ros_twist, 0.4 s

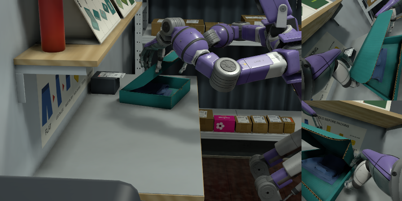R 549 -171 95, 36 32 -88, 93 -7 36, 51, tips 15 13 124, 21 80 126, 4 80 126, -13 80 122. L 634 80 163, 17 2 -99, -60 80 -9, 52, tips 15 -14 125, 21 -81 125, 4 -81 125, -12 -80 122. Base. Camera 514 1906 655, 6 -94 -33, -100 -7 1

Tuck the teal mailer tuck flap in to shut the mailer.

right_twist: {linear: {x: -0.004, y: 0.002, z: -0.022}, angular: {x: 0.00, y: 0.00, z: 0.00}}
right_gripper: {position: 0.052}
right_thumb: {thumb_x: 0.000, thumb_y: 0.000, thumb_z: 0.000}
right_index: {index_x: 0.000, index_y: 0.000, index_z: 0.000}
right_middle: {middle_x: 0.000, middle_y: 0.000, middle_z: 0.000}
right_ring: {ring_x: 0.000, ring_y: 0.000, ring_z: 0.000}
left_twist: {linear: {x: -0.014, y: 0.004, z: -0.021}, angular: {x: -0.05, y: -0.16, z: -0.01}}
left_gripper: {position: 0.048}
left_thumb: {thumb_x: 0.000, thumb_y: 0.000, thumb_z: 0.000}
left_index: {index_x: 0.000, index_y: 0.000, index_z: 0.000}
left_middle: {middle_x: 0.000, middle_y: 0.000, middle_z: 0.000}
left_ring: {ring_x: 0.000, ring_y: 0.000, ring_z: 0.000}
cmd_vel: {linear: {x: 0.000, y: 0.000}, angular: {z: 0.000}}
